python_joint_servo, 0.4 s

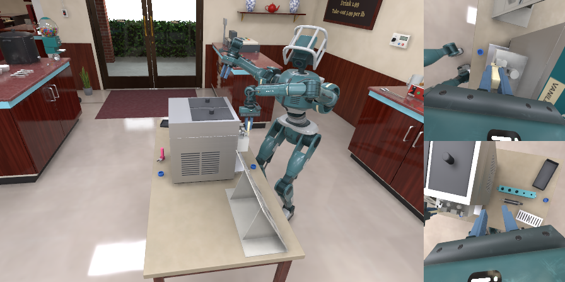R joints 140 67 -98 113 104 -102 52, 400 -310 497, 41 -4 -91, -9 -100 0, 33. L joints 115 9 -112 83 109 -82 128, 488 24 295, 9 14 -99, 86 -50 1, 13. Torso joints 363. Base. Camera 1434 844 944, -55 -66 -52, -78 62 3
right.servo_j([2.436, 1.161, -1.702, 1.975, 1.813, -1.777, 0.906])
right.gripper.move(0.033)
left.servo_j([1.999, 0.151, -1.954, 1.450, 1.897, -1.432, 2.232])
left.gripper.move(0.013)
torso.move(0.363)
base.move(0.000, 0.000, 0.000)

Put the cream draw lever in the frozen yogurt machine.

left.servo_j([1.986, 0.129, -1.952, 1.400, 1.897, -1.440, 2.216])
left.gripper.move(0.000)
